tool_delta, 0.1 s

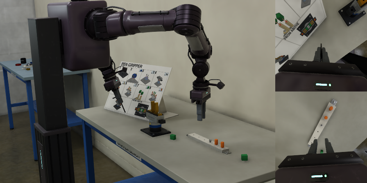R 246 500 1674, -1 100 0, -47 0 -88, 26. L -115 511 2060, 33 94 -8, -22 -1 -98, 5. Base. Camera 621, -1 22 98, 100 5 0

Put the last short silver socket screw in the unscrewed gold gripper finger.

R531501514500500477500 L500500500500500500496 B500500500
